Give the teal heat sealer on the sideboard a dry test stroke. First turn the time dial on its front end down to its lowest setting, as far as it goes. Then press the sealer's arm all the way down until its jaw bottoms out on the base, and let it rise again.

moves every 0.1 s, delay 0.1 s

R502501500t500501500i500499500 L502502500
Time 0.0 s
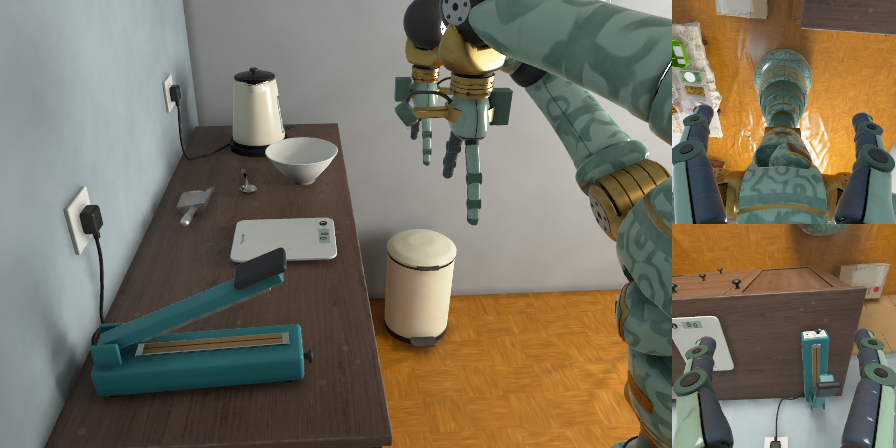C529 R527577440500600500506500400083t500450596i500549597e579557474 L527561371500600500494500600083t500550596i500451597e571536327

R499507499500501502500t500509500i500488500
R494516496499501506500t500512500e491506500
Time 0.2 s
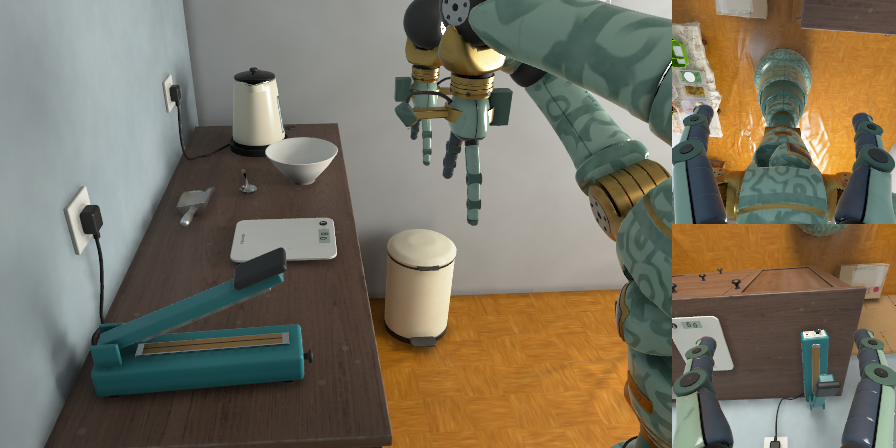C529 R527577440500600500506500400083t500451597i500548597e579557474 L527561371500600500494500600083t500550596i500451597e570536327

R489527493497502510500t500511500i500489500e489516505
R484536490496504514500t500508499i500490499e487523507
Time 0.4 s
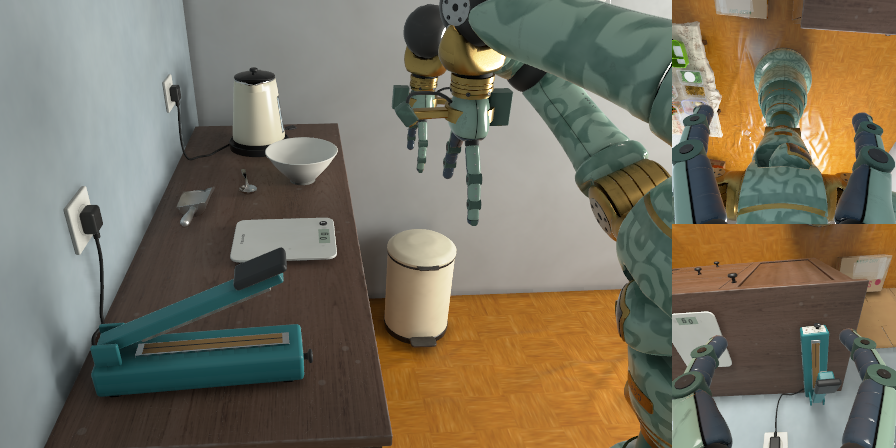C529 R525581439494600499505499400067t500460597i500538597e578558475 L527561371500600500494500600083t500550596i500451597e570536327

R481541489496506516500t500507500i500489500e488523506
R481543488495506516500t500506500i500490500e492517504
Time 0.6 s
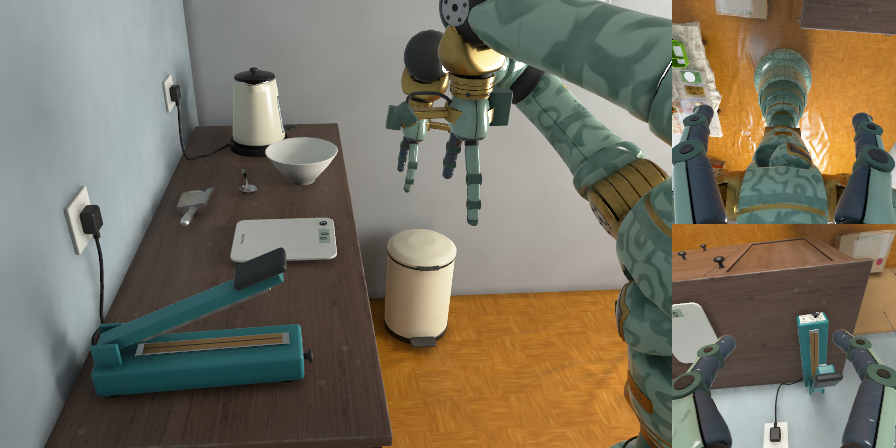C529 R521589436483598496501497400058t500465596i500534597e576564478 L527561372500600500494500600083t500550596i500451597e570536327

R481543488494506516500t500506500i500495500
R481544488493507516500t500506500i500497500
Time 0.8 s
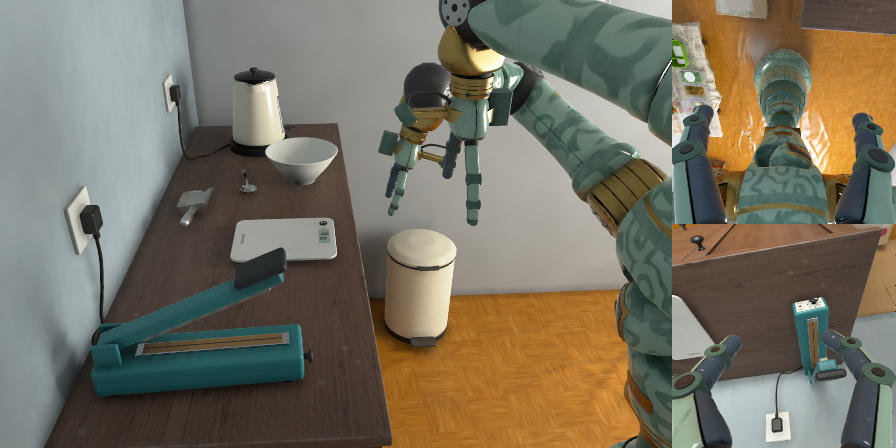C529 R516598434471596494498493400048t500468597i500528597e575569479 L527561372500600500494500600083t500550596i500451597e570536327

R482544488491507514500t500501500i500491499
R482544488489506513500t500515498i500470490
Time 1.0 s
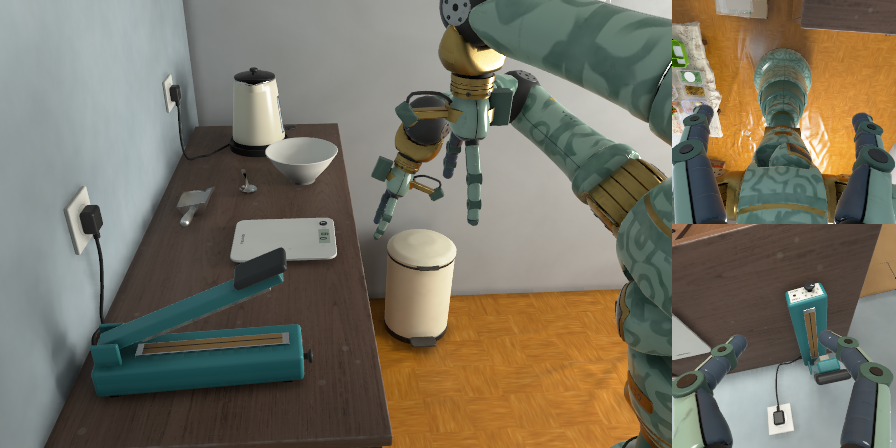C529 R511607431460591490493486401044t500472597i500527597e574573481 L527561371500600500494500600083t500550596i500451597e570536327

R483543489488505512500t500501500i500501500
R484542490486504510500t500501500
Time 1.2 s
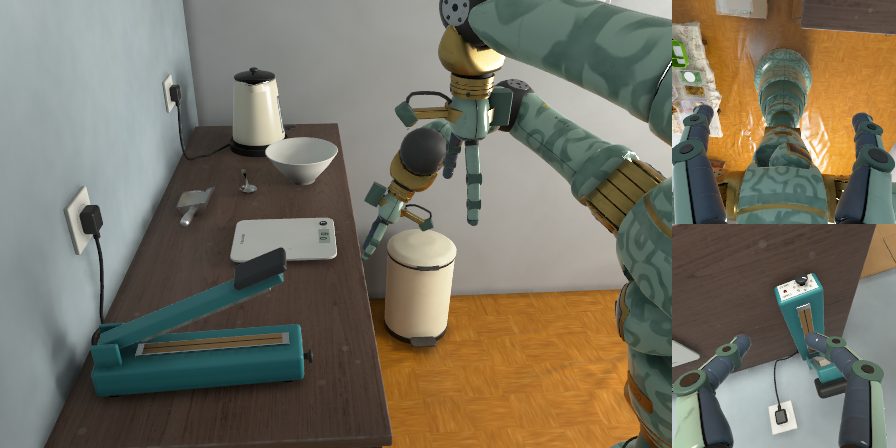C529 R507617428452586484491477403023t500477596i500512594e573577481 L527561371500600500494500600083t500550596i500451597e570536327

R486539491484503508500t500495500i500516503
R487537492484502507500
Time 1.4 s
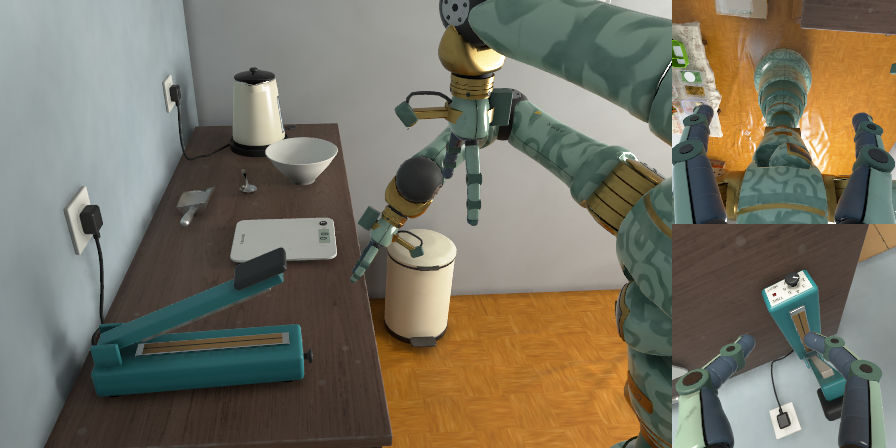C529 R503625426446581477490466406034t500475596i500521597e572581481 L527561371500600500494500600083t500550596i500451597e570536327

R489534492483500507500t500499500i500503500
R490532492483498506500
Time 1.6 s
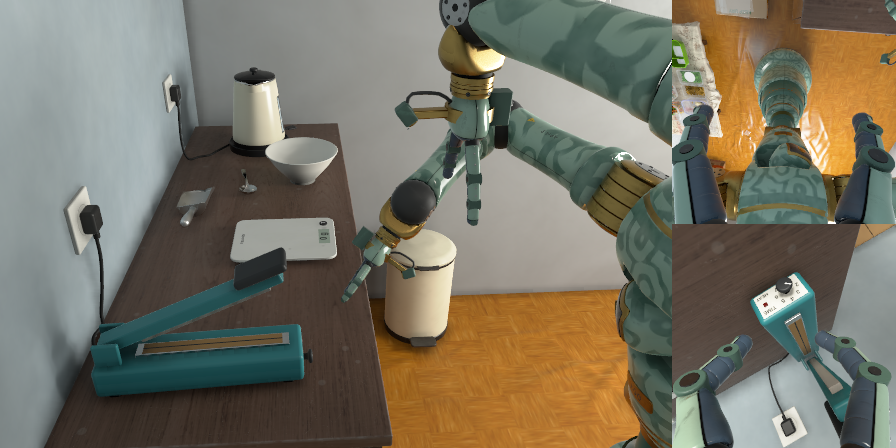C529 R500633424442574468491455411039t500474596i500525597e570585481 L527561372500600500494500600083t500550596i500451597e570536327

R492530493483497505500
R493528493483496505500
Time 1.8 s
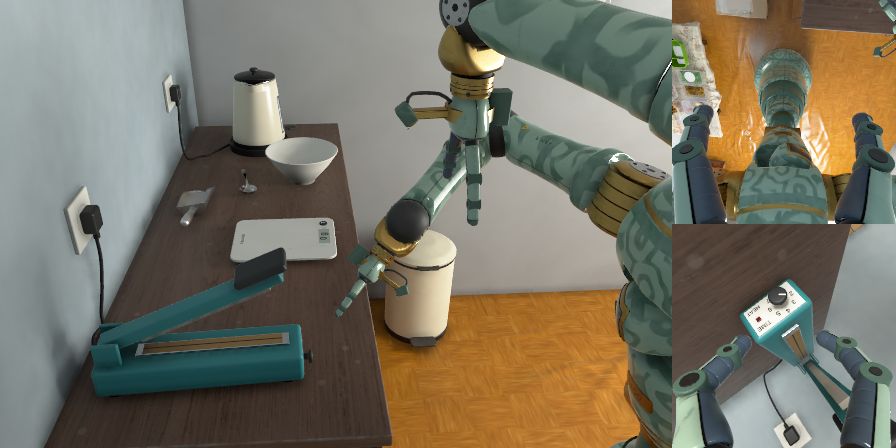C529 R498639422439567458495443418040t500474596i500525597e569589481 L527561372500600500494500600083t500550596i500451597e570536327

R495526493484496505500
R496523494486496505500
